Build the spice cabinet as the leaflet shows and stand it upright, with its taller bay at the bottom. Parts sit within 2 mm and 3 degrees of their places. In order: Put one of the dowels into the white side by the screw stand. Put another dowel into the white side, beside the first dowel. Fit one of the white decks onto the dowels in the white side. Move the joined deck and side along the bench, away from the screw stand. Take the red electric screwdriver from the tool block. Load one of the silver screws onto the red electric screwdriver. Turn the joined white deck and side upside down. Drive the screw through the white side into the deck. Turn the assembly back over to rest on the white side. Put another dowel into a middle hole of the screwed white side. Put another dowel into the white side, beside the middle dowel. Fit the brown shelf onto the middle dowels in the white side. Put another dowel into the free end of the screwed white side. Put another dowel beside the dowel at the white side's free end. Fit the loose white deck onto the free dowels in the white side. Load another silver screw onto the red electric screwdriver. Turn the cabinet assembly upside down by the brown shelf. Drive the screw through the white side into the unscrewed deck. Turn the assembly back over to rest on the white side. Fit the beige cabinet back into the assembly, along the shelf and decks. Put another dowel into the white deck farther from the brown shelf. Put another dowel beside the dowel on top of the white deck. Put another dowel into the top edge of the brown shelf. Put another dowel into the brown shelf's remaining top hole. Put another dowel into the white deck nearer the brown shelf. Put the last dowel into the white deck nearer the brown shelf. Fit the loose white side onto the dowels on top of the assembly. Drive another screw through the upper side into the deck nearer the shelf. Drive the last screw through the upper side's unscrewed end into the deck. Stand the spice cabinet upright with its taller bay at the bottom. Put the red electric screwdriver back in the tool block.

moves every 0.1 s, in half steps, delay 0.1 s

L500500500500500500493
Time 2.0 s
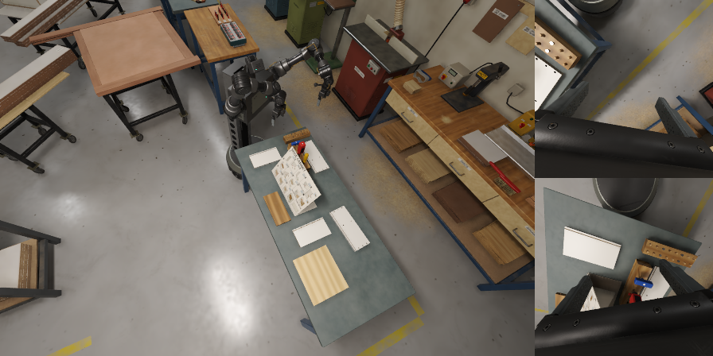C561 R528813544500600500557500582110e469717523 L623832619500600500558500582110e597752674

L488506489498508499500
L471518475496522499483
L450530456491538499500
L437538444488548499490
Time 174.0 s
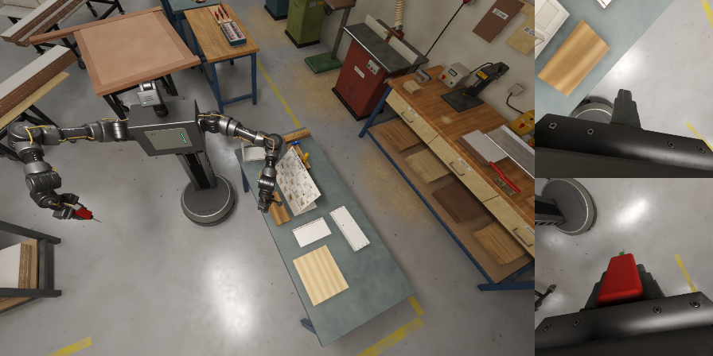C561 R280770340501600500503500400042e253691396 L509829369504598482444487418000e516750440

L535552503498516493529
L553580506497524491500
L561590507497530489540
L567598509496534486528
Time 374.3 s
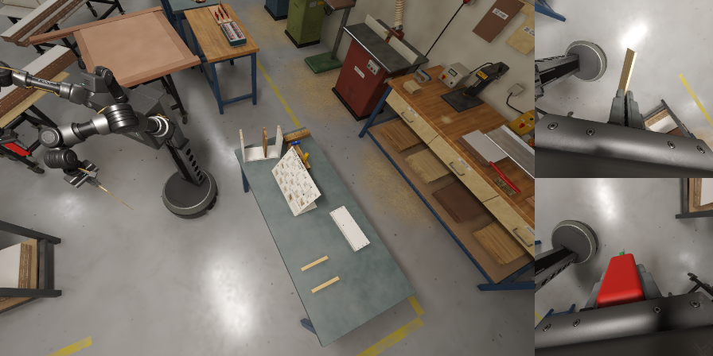C561 R161767443499600499406499466042e174691509 L308737371500600499447500415002e361669412

B445502466
L502500496 B447502468
R502498496 B450502470
B453502471
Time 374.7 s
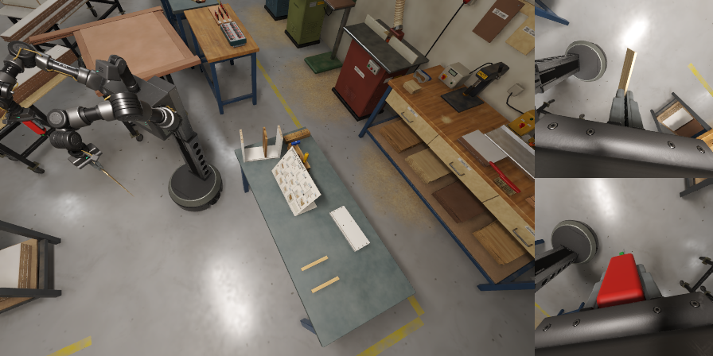C561 R166767479499600499403499476042e186691543 L304737392500600499438500422002e361669426

B458501475
B461501477
B465501479
R501498494 B468501481
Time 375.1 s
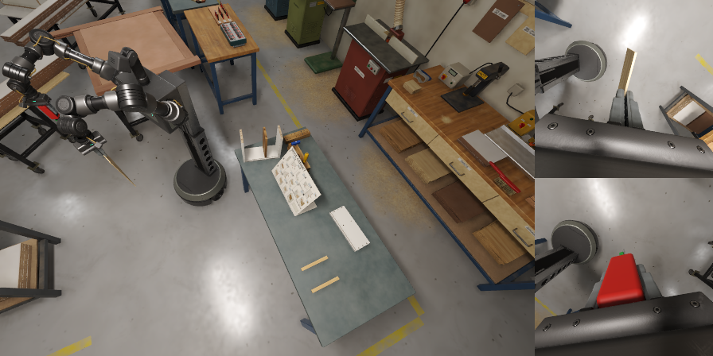C561 R173767507499600499401499484042e197691568 L303737409500600499432500427002e362669437

L503500497 B472500485
B476500489
L503500497 B480500490
B484500490
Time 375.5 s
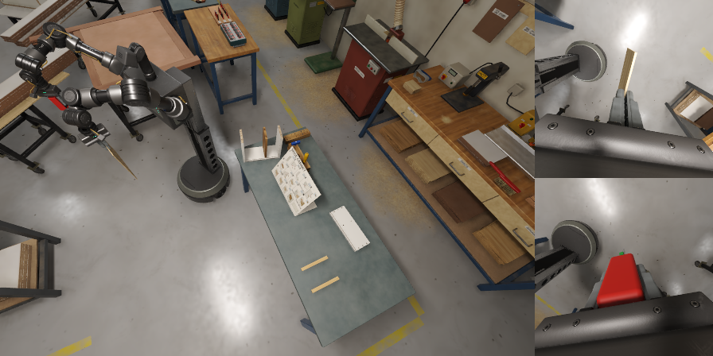C561 R178767524499600499401499489042e205691581 L304737419500600499428500431002e365669444

B489500492
B493500494
B496500496
R500498497 B496500498
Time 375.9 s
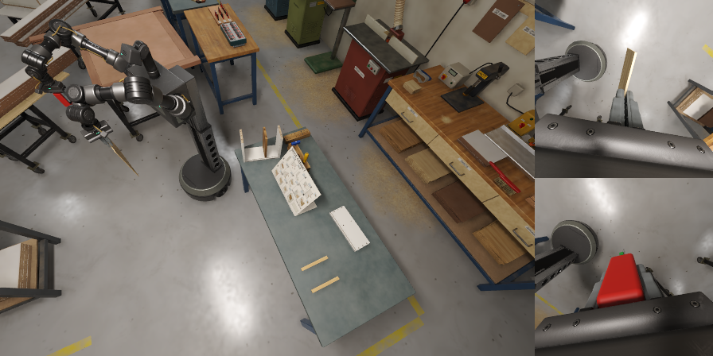C561 R181767530499600500400499491042e207691586 L305737423500600499427500432002e366669447

B493500500
B486500503
B479500506
B471500510
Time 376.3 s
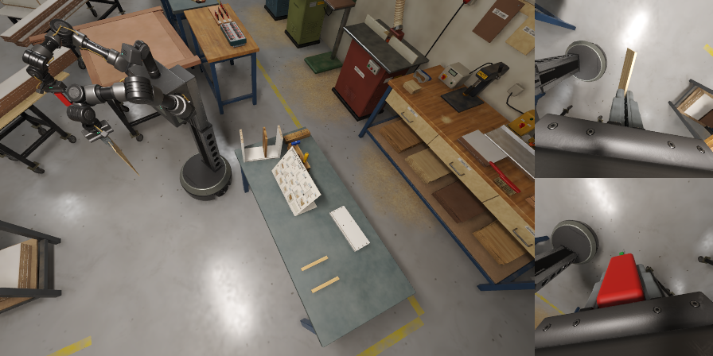C561 R183768531500600500400500491042e211691590 L306738424501600500427500432002e369669450

B465499514
B458499516
B453499516
B448499515
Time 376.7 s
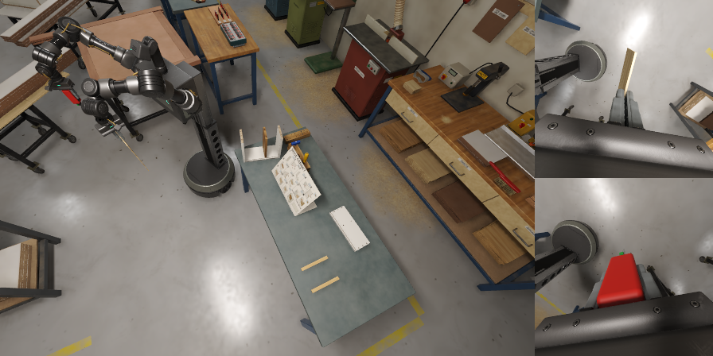C561 R196767540499600500401499487042e221691597 L323738437500600500429500429002e383669464

B444498518
B439498518
B434498519
B431498517
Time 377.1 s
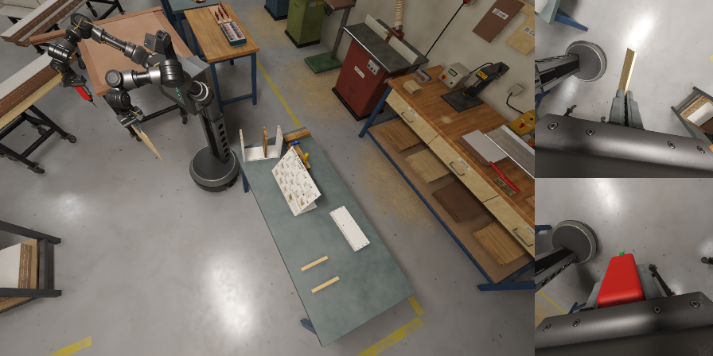C561 R210767549499600500401499483042e234691610 L342738452500600500433500426002e404669485

B428498519
B425498519
B424498520
B424498520
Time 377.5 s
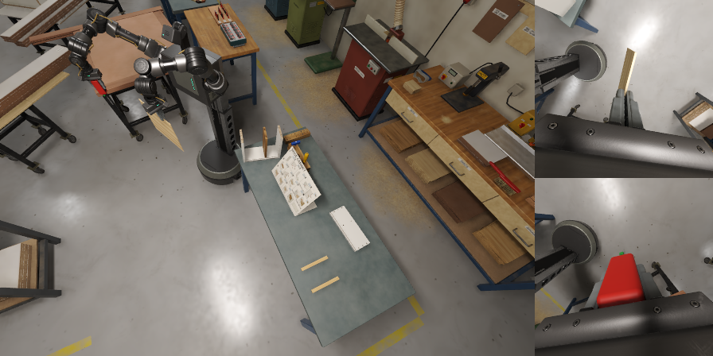C561 R230767564499600500403499477042e251691626 L368738476500600500437500422002e428669512

L501498502 B423498520
B423498520
B424498520
B425498519
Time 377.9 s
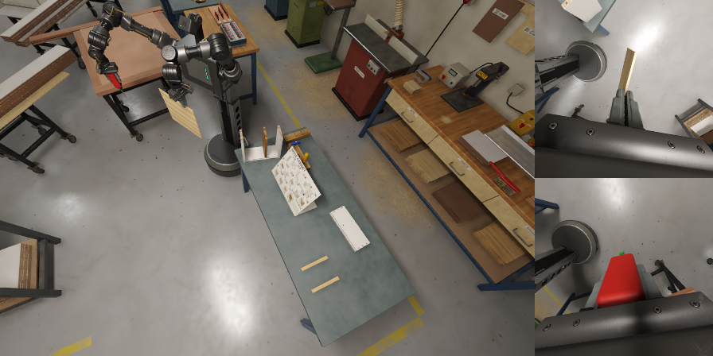C561 R250767582499600500404499471042e267691645 L393737502500600499442500419002e450669541

B427499519
B429499518
B433499518
B438499518
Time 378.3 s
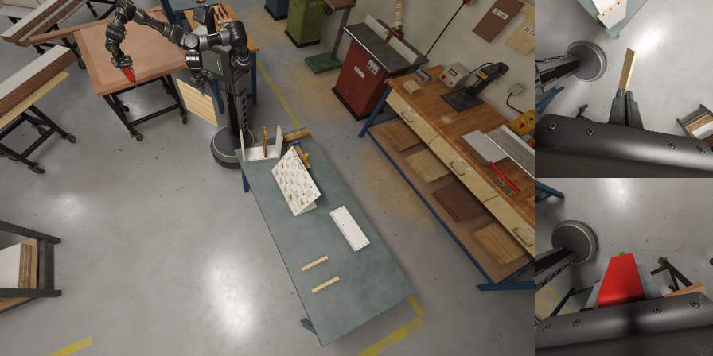C561 R268767600499600499406499466042e280691663 L414737528500600499446500416002e469669569

B441499516
B446499514
B451499513
B457499511
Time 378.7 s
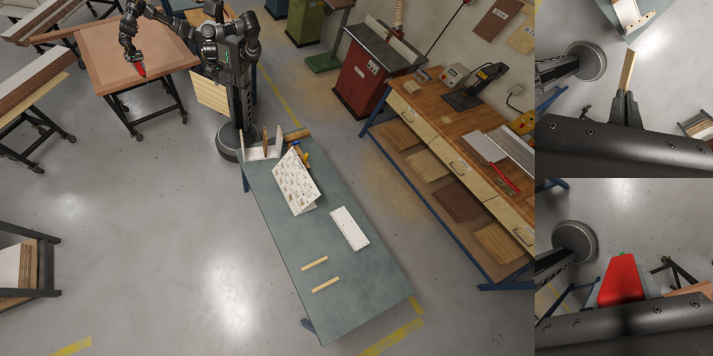C561 R281767614499600499408499462042e290691677 L431737549500600499450500413002e483669592

B463499510
B470499507
B476500505
B483500503
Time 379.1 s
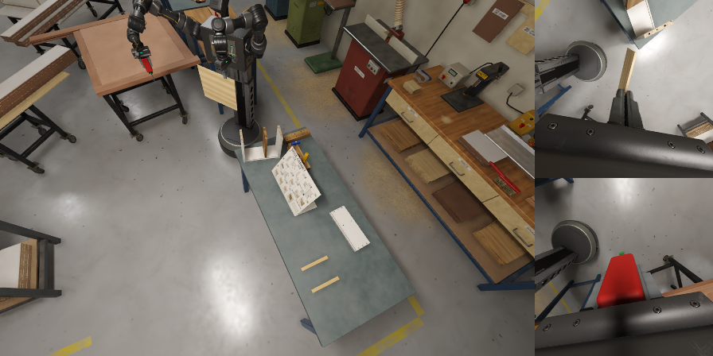C561 R289767624499600499409499459042e296691686 L441737563500600499453499412002e491669606

B490500503
L497500497
hold
hold
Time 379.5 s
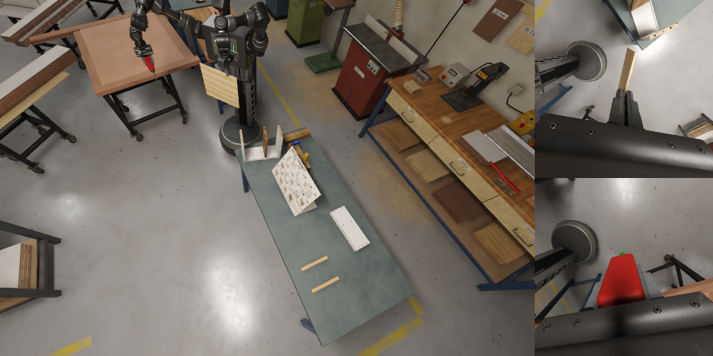C561 R290767627499600499409499459042e297691688 L442737566500600499453500412002e492669608

hold
hold
hold
hold
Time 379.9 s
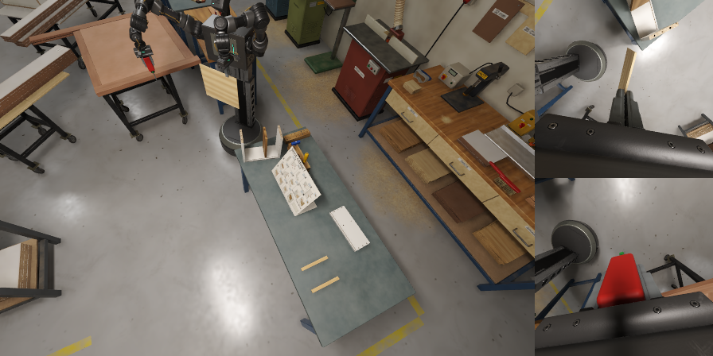C561 R290767626499600500409499459042e297691688 L442737565500600500453500412002e492669608

hold
hold
hold
B503500504
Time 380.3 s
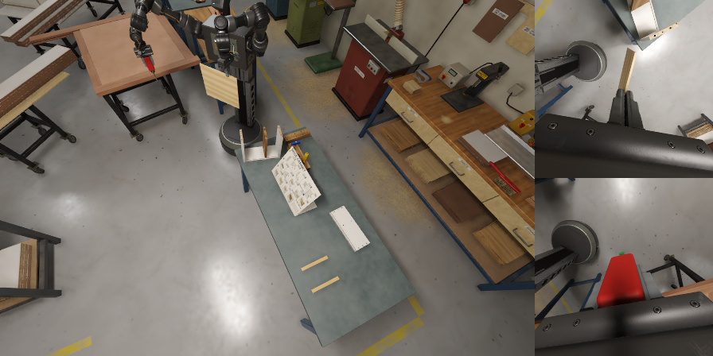C561 R290767626499600499409499459042e297691688 L442737566500600500453500411002e492669608

B511500514
B523501528
R501500491 L501502493 B534501543
R502502482 L502506484 B543502554
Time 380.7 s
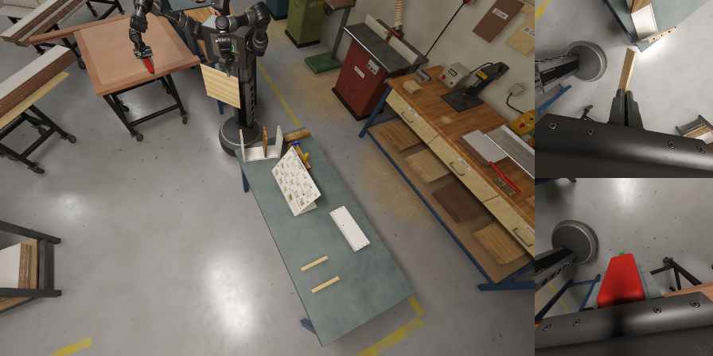C561 R292766615499600498411499454042e295691671 L447736563500600499458499409002e495669605

R504502482 L505506484 B551503564
B558504572
B562504576
L507498503 B564505579
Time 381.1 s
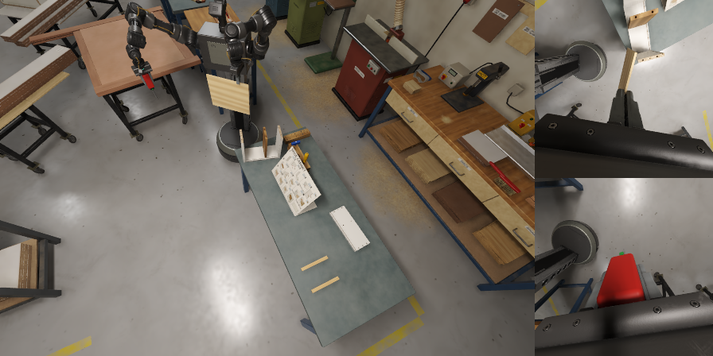C561 R308767560500600499423499436042e298691622 L470737542501600500478500402002e507669597

R504496501 B565505580
B565505579
B561504573
B555504568
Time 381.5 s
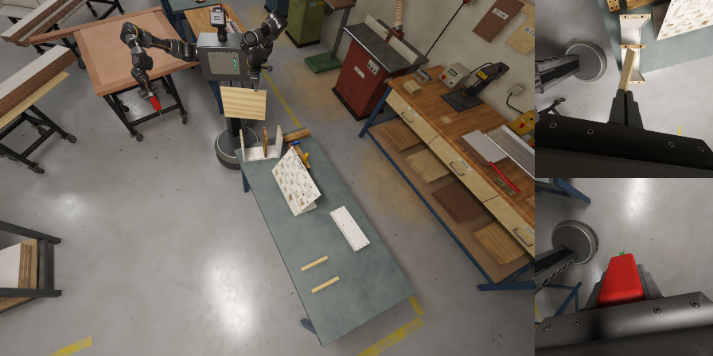C561 R332767514500600499437499422042e313691567 L495737530501600500498500400002e522669590

B549503560
B540503548
R495492513 B531502536
L494494509 B520501523
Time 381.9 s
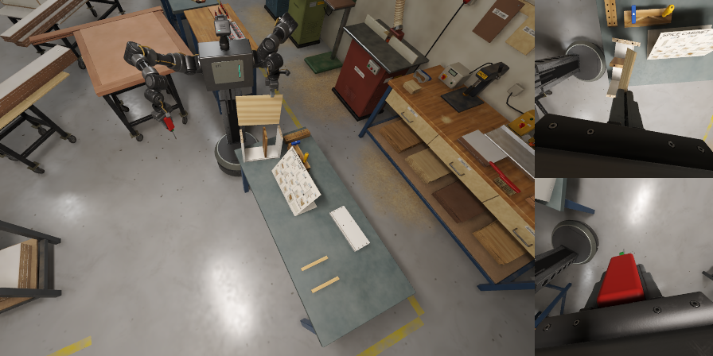C561 R360768481499600500451499413042e329691534 L518738523500600500515500401002e533669588

L492496506 B509501509
R492496508
hold
hold
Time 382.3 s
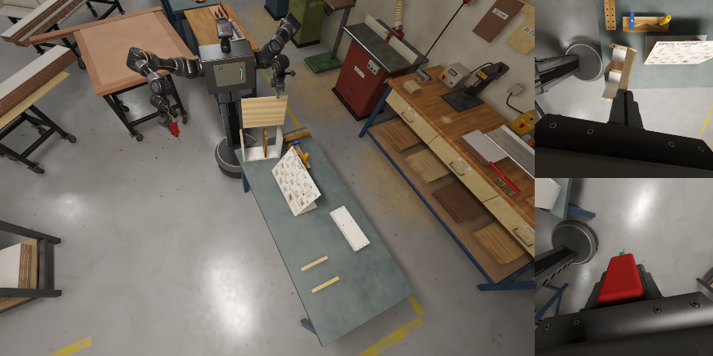C561 R364767477500600499453499412042e331691530 L521738522501600500517500401002e534669586

hold
hold
hold
hold
